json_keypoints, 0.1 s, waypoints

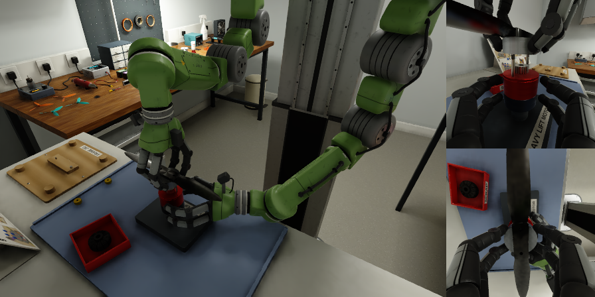R 470 -151 162, 0 0 -100, -100 2 0, 40, tips 18 -28 146, 18 28 146, -18 27 146, -18 -27 146. L 466 -146 85, 51 -86 0, -86 -51 0, 64, tips 18 40 147, 18 -40 147, -18 -40 147, -18 41 147. Base. Camera 784 212 549, -69 -46 -56, -56 83 0
{"right": {"points": [469.5, -151.0, 281.5, 499.6, -152.2, 161.6, 439.9, -150.7, 161.5], "thumb": [18.3, -27.7, 145.8], "index": [18.4, 28.0, 146.1], "middle": [-18.4, 27.4, 146.1], "ring": [-18.4, -27.2, 145.6]}, "left": {"points": [404.6, -42.9, 85.3, 430.1, -167.5, 85.2, 502.2, -124.4, 84.9], "thumb": [18.3, 39.7, 146.6], "index": [18.4, -40.4, 146.6], "middle": [-18.4, -39.8, 146.8], "ring": [-18.4, 40.5, 146.8]}, "base": [0.0, 0.0, 0.000]}

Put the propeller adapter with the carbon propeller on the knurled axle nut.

{"right": {"points": [469.7, -151.9, 277.8, 491.9, -152.1, 157.8, 447.0, -150.8, 157.9], "thumb": [18.6, -15.8, 142.9], "index": [19.4, 8.9, 141.0], "middle": [-17.4, 11.1, 141.9], "ring": [-17.4, -10.4, 140.1]}, "left": {"points": [404.9, -42.8, 85.0, 430.3, -167.5, 84.5, 502.8, -124.1, 84.9], "thumb": [18.7, 39.8, 147.2], "index": [18.4, -41.6, 146.9], "middle": [-18.4, -40.1, 147.5], "ring": [-18.4, 41.3, 146.9]}, "base": [0.4, 0.8, 0.000]}
